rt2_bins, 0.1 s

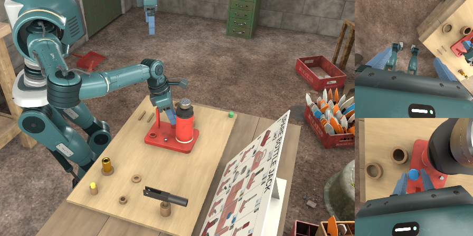R 450 -367 73, 32 -3 -95, -11 -99 0, 35. L 413 -54 287, 0 0 -100, 0 -100 0, 110. Base. Camera 296 -1338 828, 14 78 -61, 99 -17 0

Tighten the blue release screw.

0 128 128 128 128 128 128 255 128 128 128 128 128 128 0 128 128 128
